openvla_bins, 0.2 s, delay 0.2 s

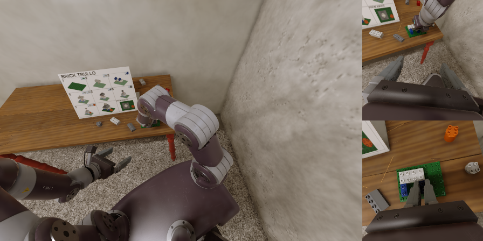R -202 3 906, -7 4 100, 99 -11 7, 14. L -283 159 612, 30 -20 93, 91 34 -23, 94. Base. Camera 785, 0 -56 -83

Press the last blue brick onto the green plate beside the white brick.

128 126 125 130 128 128 0 128 128 128 128 128 128 255 128 128 128
